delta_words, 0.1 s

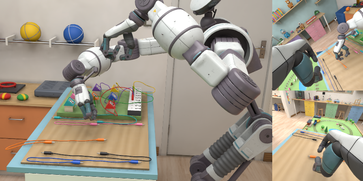R -160 587 1509, 46 89 -3, -6 0 -100, 7, tips 24 38 133, 26 78 135, 8 54 93. L -62 283 1354, 0 100 0, 99 0 -11, 8, tips 24 -39 133, 26 -79 135, 9 -54 93. Base. Camera 688, 1 28 96, 100 -5 0

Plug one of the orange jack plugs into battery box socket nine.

R right 3 down 35 near 22 ccw 3 tipright 2t500500500i500500500m500500500 L away 1 tipaway 0 open 1t500500500i500500500m500500499 B500500500
